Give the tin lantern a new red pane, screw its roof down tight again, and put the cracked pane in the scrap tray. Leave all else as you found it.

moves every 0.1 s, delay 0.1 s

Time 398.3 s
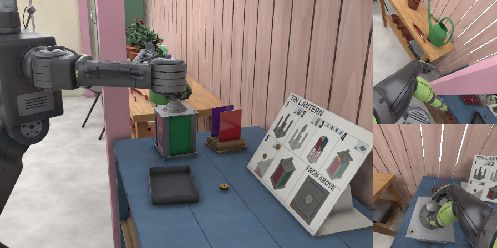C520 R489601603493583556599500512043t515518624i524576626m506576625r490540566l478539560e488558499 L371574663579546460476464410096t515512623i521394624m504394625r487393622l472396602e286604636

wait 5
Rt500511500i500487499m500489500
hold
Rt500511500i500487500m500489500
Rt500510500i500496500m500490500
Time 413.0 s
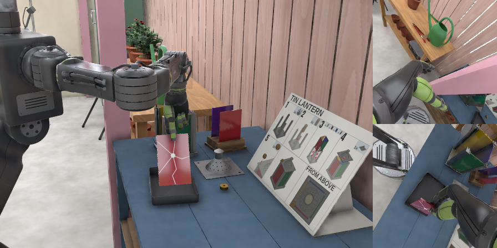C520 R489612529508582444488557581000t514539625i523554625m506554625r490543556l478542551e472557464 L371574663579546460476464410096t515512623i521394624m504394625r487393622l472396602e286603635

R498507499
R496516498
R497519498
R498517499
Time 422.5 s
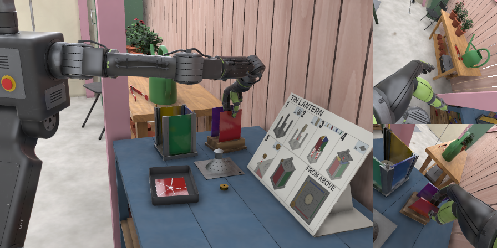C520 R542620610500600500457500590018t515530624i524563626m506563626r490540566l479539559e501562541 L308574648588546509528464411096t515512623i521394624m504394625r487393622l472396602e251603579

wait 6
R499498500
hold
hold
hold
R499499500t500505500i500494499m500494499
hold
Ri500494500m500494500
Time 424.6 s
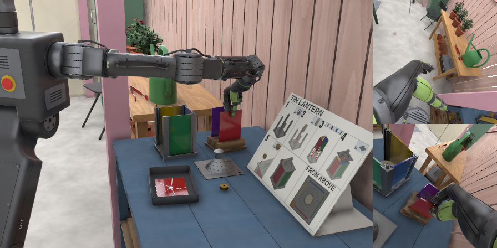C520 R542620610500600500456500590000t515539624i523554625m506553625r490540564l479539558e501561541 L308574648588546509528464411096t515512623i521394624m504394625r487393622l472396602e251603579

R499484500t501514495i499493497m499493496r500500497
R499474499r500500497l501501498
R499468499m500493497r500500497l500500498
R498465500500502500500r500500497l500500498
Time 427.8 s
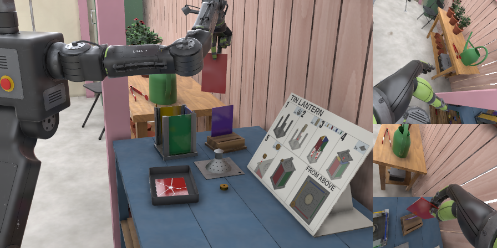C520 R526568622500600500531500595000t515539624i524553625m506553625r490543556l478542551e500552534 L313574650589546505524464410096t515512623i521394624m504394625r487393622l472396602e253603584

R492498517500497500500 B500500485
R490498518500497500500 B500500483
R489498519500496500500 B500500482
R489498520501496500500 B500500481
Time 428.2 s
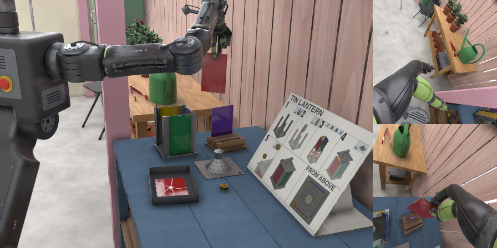C520 R526568622500600499531501595000t515539624i524553625m506553625r490543556l478542551e500551533 L318574653589546500519464409096t515512623i521394624m504394625r487393622l472396602e255603590

R489498522501496499500 B500500480
R489498522500496499500 B500500479
R488498523500496500500 B500500478
R487498524500496500500 B500500478
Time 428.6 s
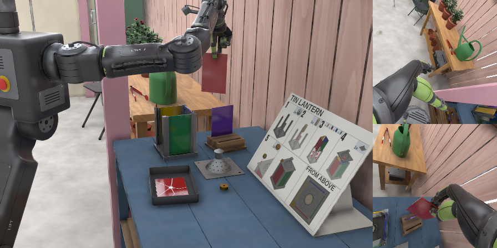C520 R526568622500600500531500595000t515539624i524553625m506553625r490543556l478542551e499550533 L324574656589546495514464408096t515512623i521394624m504394625r487393622l472396602e257603595

R487499524500495500500 B500500477
R487499525500495500500 B500500477
R487498525501495500500e499494520 B500500476
R486497526501495500500 B500500476
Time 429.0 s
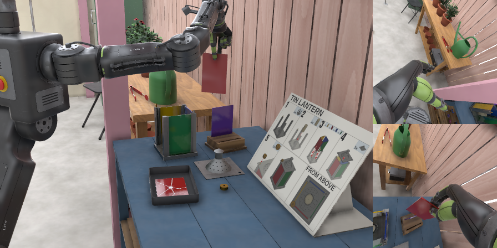C520 R526568622500600500530500595000t515539624i524553625m506553625r490543556l478542551e498548533 L333574659588546488507464407096t515512623i521394624m504394625r487393622l472396602e262604605

R486498525500496500500 B500500475
R486499526500496500500 B500500475
R486498526500495499500 B500500475
R487498526500495499500 B500500476
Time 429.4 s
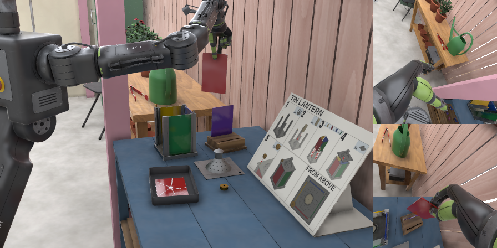C520 R526568622500600500531500595000t515539624i524553625m506553625r490543556l478542551e496547533 L341574661587546482500464407096t515512623i521394624m504394625r487393622l472396602e266604612

R487498526501495500500 B500500475
R487498525501495500500 B500500475
R487498524500495500500 B500500476
R487498524500496500500 B500500477
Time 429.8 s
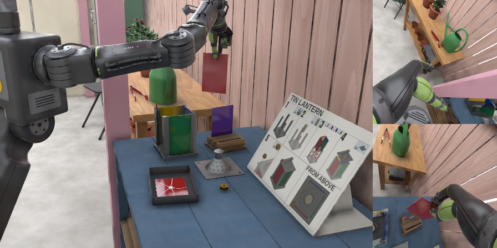C520 R527568621500600500531500595000t515539624i524553625m506553625r490543556l478542551e494546532 L349574662586546476494464407096t515512623i521394624m504394625r487393622l472396602e270604618

R487499524500496500500 B500500477
R488499523500496500500 B500500478
R488498523500496500500e495495519 B500500479
R489498521501496500500 B500500479
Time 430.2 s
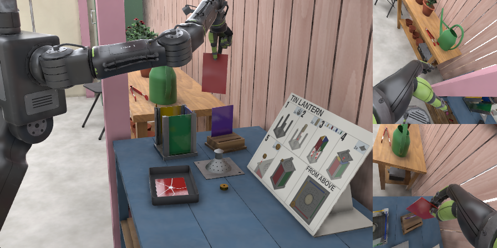C520 R527568621500600499531501595000t515539624i524553625m506553625r490543556l478542551e491545533 L357574663583546470487464408096t515512623i521394624m504394625r487393622l472396602e276604626

R489498520501496499500 B500500480
R490499519500496500500 B500500481
R491498518500496500500 B500500483
R491498517500497500500 B500500484
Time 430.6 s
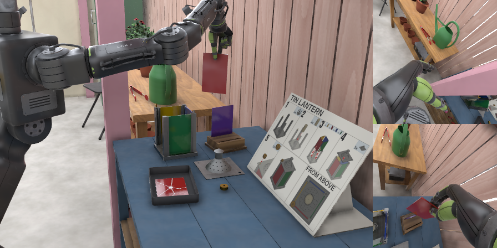C520 R527568621500600500531500595000t515539624i524553625m506553625r490543556l478542551e489544534 L364574663582546465481464409096t515512623i521394624m504394625r487393622l472396602e281604630

R491498515500497500500 B500500485
R492498514 B500500486
R494498512501498500500 B500500487
R494499511501498499500 B500500489
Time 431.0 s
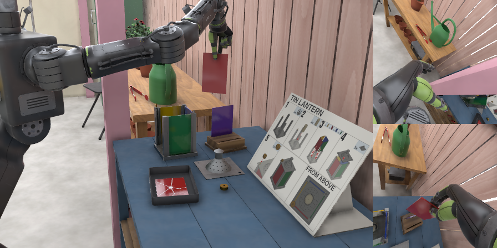C520 R527568621500600500532500595000t515539624i524553625m506553625r490543556l478542551e487544535 L368574664580546462478464410096t515512623i521394624m504394625r487393622l472396602e284604633

R495499509500498499500 B500500490
R495499507500498500500 B500500492
R496498506 B500500493
R497498504500499500500 B500500495
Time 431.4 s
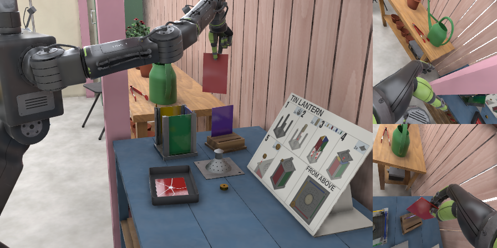C520 R527568621500600500531500595000t515539624i524553625m506553625r490543556l478542551e485543535 L371574663579546460475464410096t515512623i521394624m504394625r487393622l472396602e286604636

R498498502 B500500496
hold
R499498499
hold
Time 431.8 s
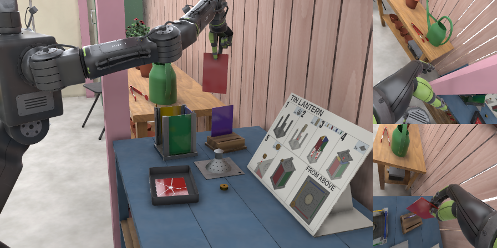C520 R527568620500600500532500595000t516539624i524553625m506553625r490543556l478542551e485543535 L373574663579546459474464410096t515512623i521394624m504394625r487393622l472396602e287604637

hold
hold
R492499496500504499500
R482499493499508499500
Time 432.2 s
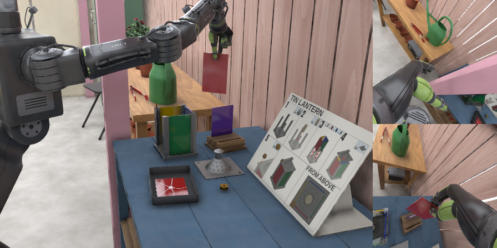C520 R526568620501600500534500594000t516539624i524553625m506553625r490543556l478542551e485543534 L373574664579546459475463410096t515512623i521394624m504394625r487393622l472396602e287604637

R472500488499513499500
R464500485499517498500
R456501483499521497500
R450501483499524498500
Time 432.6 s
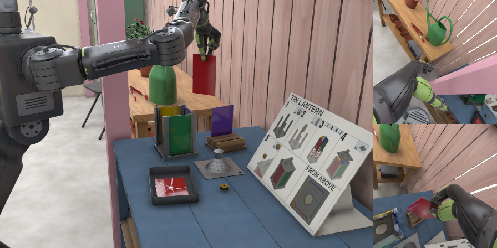C520 R514568615503600498552500586000t516539624i524553625m506553625r490543556l478542551e487543525 L372574663579546459474464410096t515512623i521394624m504394625r487393622l472396602e287604636

R448501483498525498500e498487494
R449502482497525498500e496484503
R449501483498524498500e495484511
R452501483498523498500e494486518
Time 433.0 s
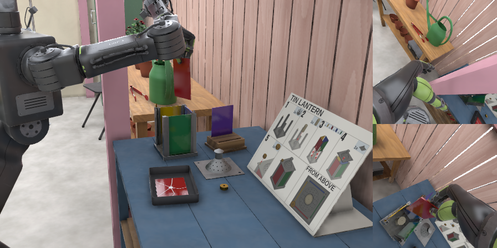C520 R492570608506600494579499561000t516539624i524553625m506553625r490543556l478542551e487539521 L372574663579546459475464410096t515512623i521394624m504394625r487393622l472396602e287604637

R459501486497520498500e492483521
R467503488497516499500e490478517
R479505492498511499500e491479510
R489509495499506500500e494486505
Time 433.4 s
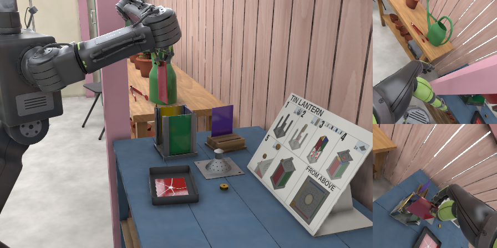C520 R476571602508599490593497537000t516539624i524553625m506553625r490543556l478542551e483529528 L372574664579546459474463410096t515512623i521394624m504394625r487393622l472396602e287603637

R495513497e496491501
R499512498e497492499
R500507498e498495500
Re499498500
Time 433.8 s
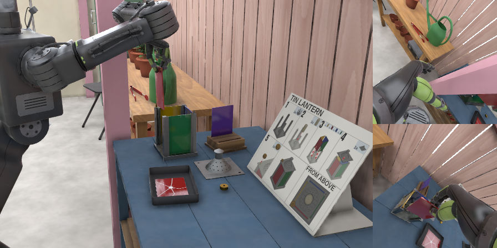C520 R475576601507599489594497535000t516539624i524553625m506553625r490543556l478542551e481526528 L373574663579546459474464410096t515512623i521394624m504394625r487393622l472396602e287603637

hold
hold
hold
hold
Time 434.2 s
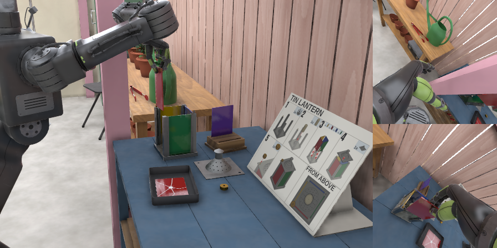C520 R475576601507599489594497535000t516539624i524553625m506553625r490543556l478542551e481526528 L372574663579546459475463410096t515512623i521394624m504394625r487393622l472396602e287604637

R500499498
R500500496
hold
hold
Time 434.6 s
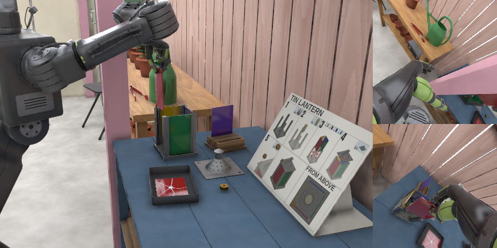C520 R475577601507599489594497535000t516539624i524553625m506553625r490543556l478542551e482526527 L372574663579546459475464410096t515512623i521394624m504394625r487393622l472396602e287604637

hold
hold
hold
R500498498
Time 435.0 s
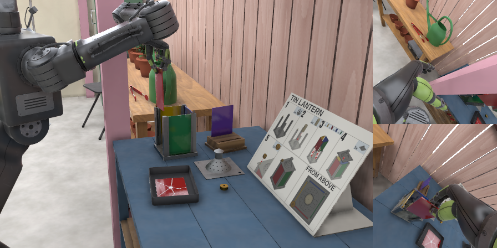C520 R475577601507599489594497535000t516539624i524553625m506553625r490543556l478542551e482526528 L372574664579546459475463410096t515512623i521394624m504394625r487393622l472396602e287604637

hold
hold
R500500499
R500502500
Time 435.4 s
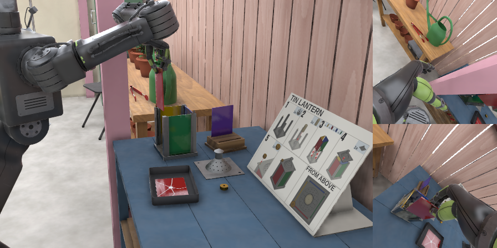C520 R475577601507599489594497535000t516539624i524553625m506553625r490543556l478542551e482526527 L372574663579546459475464410096t515512623i521394624m504394625r487393622l472396602e287604637

R500503501
R500503501
R499503500
R499504499
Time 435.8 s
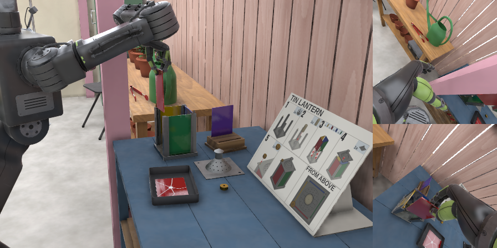C520 R475579602507599489594497535000t516539624i524553625m506553625r490543556l478542551e482527529 L372574664579546459475463410096t515512623i521394624m504394625r487393622l472396602e287604637

R499503500
R499502502
R499502502
R499502501
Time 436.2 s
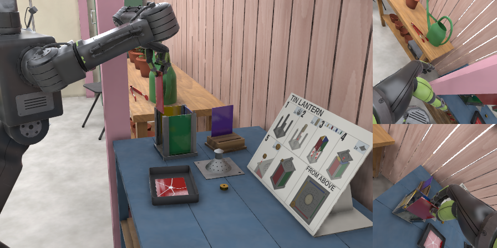C520 R475580603507599489594497535000t516539624i524553625m506553625r490543556l478542551e482528530 L372574663579546459475464410096t515512623i521394624m504394625r487393622l472396602e287604637

R499502499501500500500
R500503497502500500500
R501504495502500501500
R501503495502500501500
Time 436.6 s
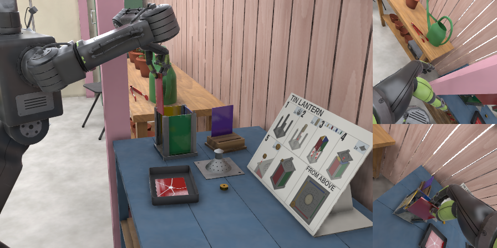C520 R475582603506599490594497535000t516539624i524553625m506553625r490543556l478542551e482529529 L372574663579546459475464410096t515512623i521394624m504394625r487393622l472396602e287604637

R501502497
hold
hold
hold
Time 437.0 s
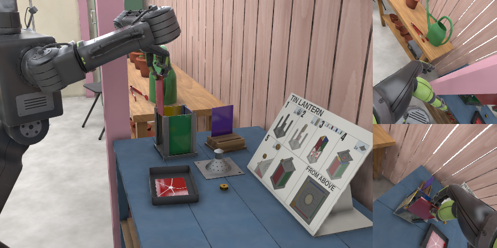C520 R475583602506599491594497535000t516539624i524553625m506553625r490543556l478542551e483530528 L372574664579546459475463410096t515512623i521394624m504394625r487393622l472396602e287604637

hold
R499506494502500500500
R500513491505500500500
R501517490505500500500
R501518491505500500500e504508490
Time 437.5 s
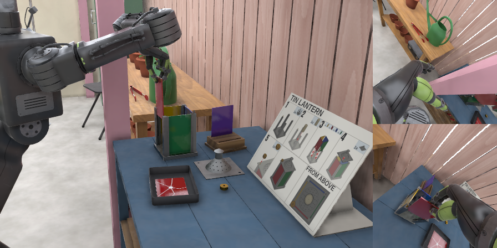C520 R475586601506600494594496535000t516539624i524553625m506553625r490543556l478542551e484532526 L372574664579546459475463410096t515512623i521394624m504394625r487393622l472396602e287604637

R500525494
R499532497
R499537499
R500536500
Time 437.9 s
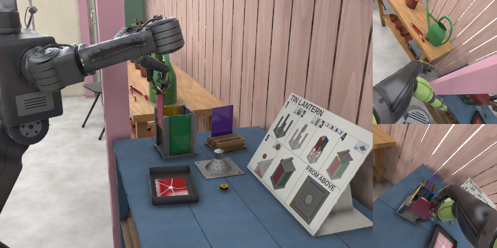C520 R475598599506600499594495535000t516539624i524553625m506553625r490543556l478542551e486537524 L372574663579546459475464410096t515512623i521394624m504394625r487393622l472396602e287603637

R499533499
R499528498e502514505
R499520498e501507503
R499513498
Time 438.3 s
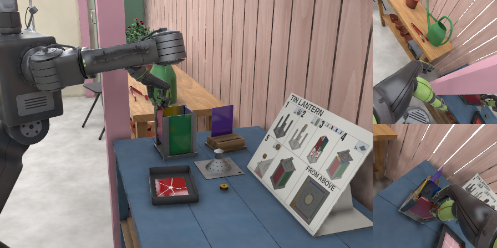C520 R475612599506600499594495535000t516539624i524554625m506553625r490543556l478542551e487545527 L373574663579546459475463410096t515512623i521394624m504394625r487393622l472396602e287603637

R498509498
R498508498
hold
R499501499
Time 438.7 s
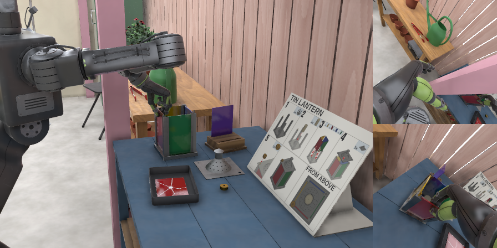C520 R475617599506600499594494535000t516540624i524554625m507554625r490543556l478542551e487548528 L372574663579546459475463410096t515512623i521394624m504394625r487393622l472396602e287604637

hold
hold
hold
Rt501506498i499496499m500495498
R498497499t500501500i500500501m500499500
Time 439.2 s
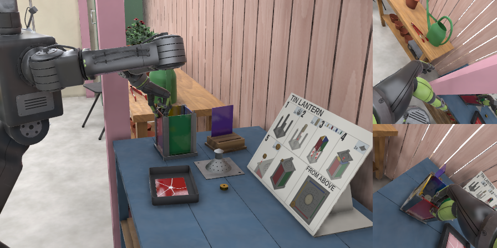C520 R475618599506600499594495535000t516540624i524554625m507554625r490543556l478542551e487548528 L372574663579546459475464410096t515512623i521394624m504394625r487393622l472396602e287604637

Rt500498500i500502500m500502500
R499495499t500496500i500504499m500504499
R499486499t500489500i501510499m500512499r500499502l500499501
R501476497t500478500i500523498m500525498r500497503l501497503
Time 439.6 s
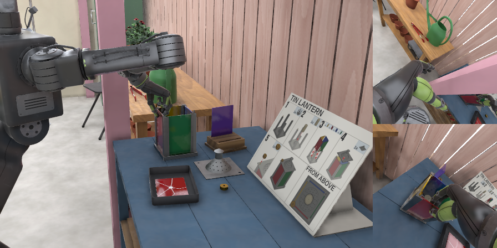C520 R475617599506600499594495535006t516537624i525558625m507557625r490543556l478542551e487548528 L372574663579546459475463410096t515512623i521394624m504394625r487393622l472396602e287604637

R509470491503501501500t500479500i499522500m499522500r500498506l500499504
R519469484506503502500i499514500m499513500r500499504l500499503
R532473472509505504500t499494500i499504501l500501504e501494445
R542481463512506505500r500501504l501499504e497502430
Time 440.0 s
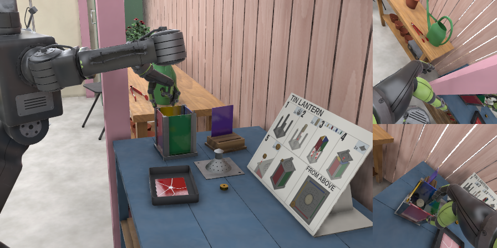C520 R483603593503600507595495531051t515514624i524580625m506581625r490540561l478540555e488543512 L372574664579546459474463410096t515512623i521394624m504394625r487393622l472396602e287603637

R546499459515507505500l501499504e492517425
R547516458517508505500r500500502e485526427
R546528460517508504500r500500502e481528438
R544533462516508503500r500499501e479525448
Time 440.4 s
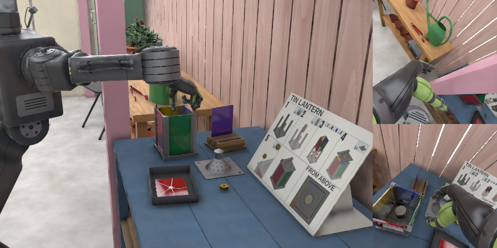C520 R503609577497596529598497519051t515514624i524580625m506581625r490541565l479539559e483552482 L373574663579546459474463410096t515512623i521394624m504394625r487393622l472396602e287604637

R543534463515507503500e479517459
R542537463514507503500
R541535464514507503500
R537533468513506502500
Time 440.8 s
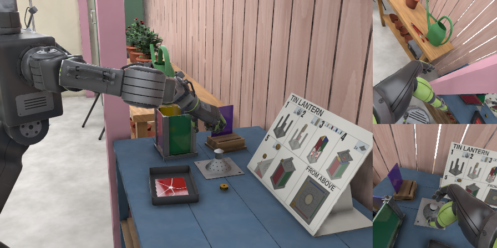C520 R521623563497587549600499508051t515514624i524580625m506581625r490540566l479539559e475559467 L372574663579546459475464410096t515512623i521394624m504394625r487393622l472396602e287604637

R526528482509504501500
R513522497504502501500
R504512503
hold
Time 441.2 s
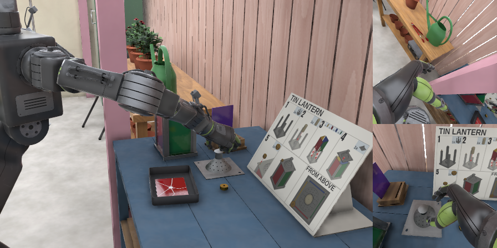C520 R528633559497582556600500505051t515514624i524580625m506581625r490540566l479539559e475561468 L373574663579546459475464410096t515512623i521394624m504394625r487393622l472396602e287604637

hold
hold
R500499500
hold
hold
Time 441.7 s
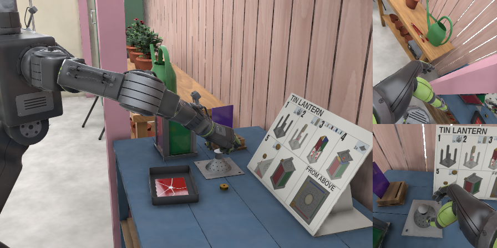C520 R528633559498583556600500504051t515514624i524580625m506581625r490540566l479539559e475561468 L373574663579546459475464410096t515512623i521394624m504394625r487393622l472396602e287603637

R499499500501500500500
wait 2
R500499500
hold
R500503504t500502500i500499500m500499500
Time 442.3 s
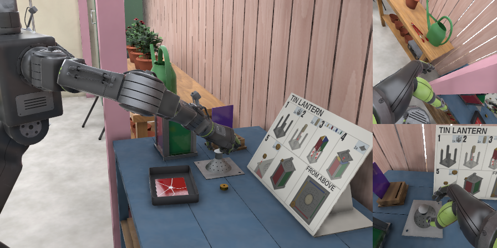C520 R528633559498582557600500504051t515514624i524580625m506581625r490540566l479539559e475561468 L373574663579546459475464410096t515512623i521394624m504394625r487393622l472396602e287603637

R500510511499498500500t501507500i500496500m500497500r500500499l500500499
R499514515499497500500t500502500i500499500m500499500r500500501l500500501
R499515514500498500500t500507500i500496500m500496500r500500499l500500499
R499514511t500502500i500498500m500499500r500500501l500500501
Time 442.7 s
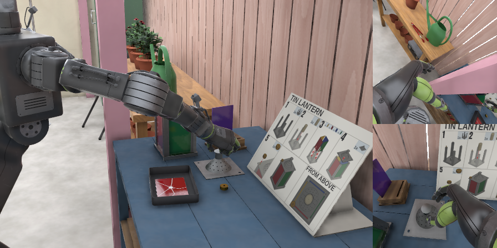C520 R528637563496583556600500507045t515518624i524577625m506579625r490540565l479539559e477562472 L372574663579546459475464410096t515512623i521394624m504394625r487393622l472396602e287604637

R499513510t500508499i500495500m500496500r500500499l500500499
R499509507t500497500i500501500m500499500r500500501l500500501
R499504503i500501500
Ri500502500
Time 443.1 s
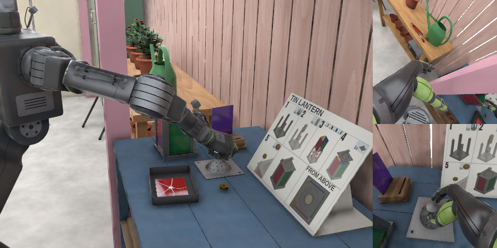C520 R528643567496582557600500507037t515523624i524574625m506575625r490540565l478539559e480566477 L373574663579546459475464410096t515512623i521394624m504394625r487393622l472396602e287604637

hold
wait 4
R499499500
R499499501
hold
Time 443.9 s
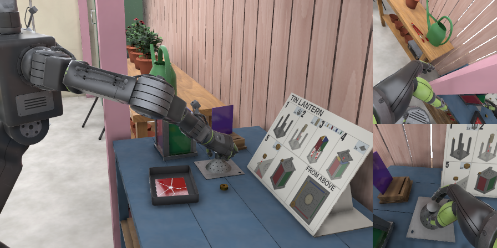C520 R528643567496582557600500507043t515517624i524576625m506576625r490540566l478539560e480566477 L373574663579546459475464410096t515512623i521394624m504394625r487393622l472396602e287603637

hold
hold
Rt500512500i500488500m500489500
hold
Rt500512500i500487500m500488500
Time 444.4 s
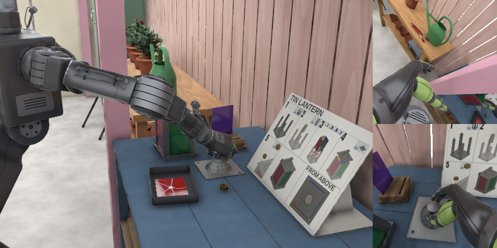C520 R528643567496582557600500507027t515526624i524567626m506568625r490540566l478539560e480566477 L373574663579546459475464410096t515512623i521394624m504394625r487393622l472396602e287604637

Rt500509500m500495500
Rt500500499i500498500m501500500
Rt501508497i499495498m500497498r500500499l501500499
Rt502516495i498491497m500493497r500500497l501500497
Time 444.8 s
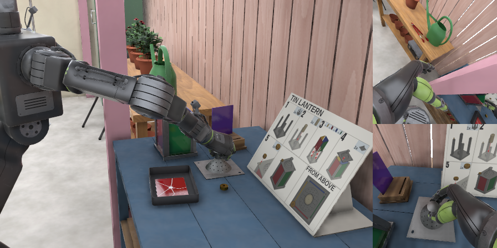C520 R528643567496582557600500507022t515527625i524564626m506565625r490540566l478539560e480566477 L373574663579546459475464410096t515512623i521394624m504394625r487393622l472396602e287603637

Rt502522493i498489496m499491496
R500494499r500500497l501500497
R499487499t502521493m500491496r500500497l501500497
R499478500m500491497r500500497e499489496
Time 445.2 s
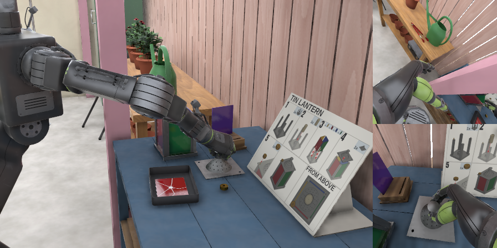C520 R528641567496582557600500507019t515529624i524562625m506564624r490540562l479539556e480565476 L373574663579546459475464410096t515512623i521394624m504394625r487393622l472396602e287604637

R499472500r500500497l500500498e498486494
R500464499r500500497l500500498
R499456499499499500500
R499446500r500501498l500501498
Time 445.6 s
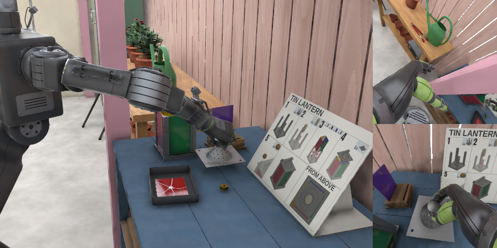C520 R528629567496582556600500507019t515529624i524562625m506564625r491540559l479539554e479560474 L373574663579546459475464410096t515512623i521394624m504394625r487393622l472396602e287603637

R499441500499499500500
R497439503499499500500
R492439507499499500500r499501499l500501499
R482448516499498500500e502487505
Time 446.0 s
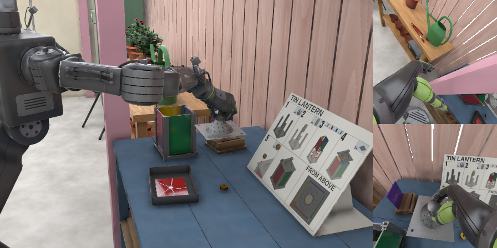C520 R527604568495583555600500508019t515529624i524562625m506564625r491541558l479540552e476555469 L373574663579546459475464410096t515512623i521394624m504394625r487393622l472396602e287603637

R471459527e508486514
R462475536499499500500r500501499l500501499e513486524
R458491540499499500500e515487529
R456500542499499500500
